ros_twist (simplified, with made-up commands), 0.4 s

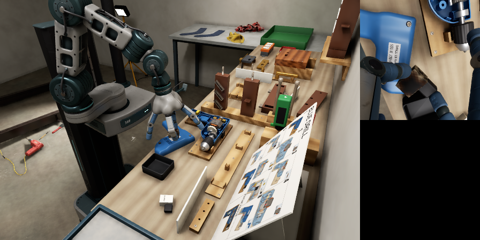R 410 10 97, 20 5 -98, 62 -78 8, 46, tips 0 -31 157, 98 0 156, 0 34 157, -99 0 155. Base. Camera 884 -537 624, -53 65 -55, 79 62 -3

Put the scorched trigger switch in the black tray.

twist: {linear: {x: 0.006, y: -0.229, z: -0.040}, angular: {x: 0.03, y: 0.58, z: 0.60}}
gripper: {position: 0.032}
thumb: {thumb_x: 0.000, thumb_y: 0.000, thumb_z: 0.000}
index: {index_x: 0.000, index_y: 0.000, index_z: 0.000}
middle: {middle_x: 0.000, middle_y: 0.000, middle_z: 0.000}
ring: {ring_x: 0.000, ring_y: 0.000, ring_z: 0.000}
cmd_vel: {linear: {x: 0.000, y: 0.000}, angular: {z: 0.000}}
